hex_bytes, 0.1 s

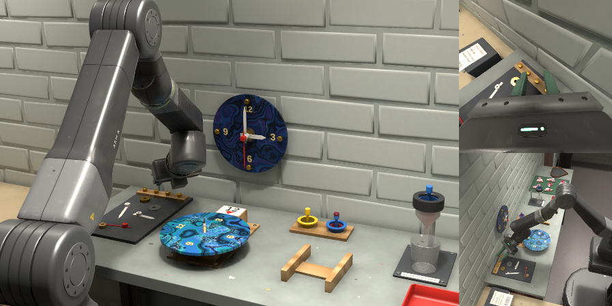R -177 586 1490, -32 57 76, 92 0 39, 34. Base. Camera 649, -1 33 94, 100 4 0

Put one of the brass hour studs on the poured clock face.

800800800800800800B17800800800
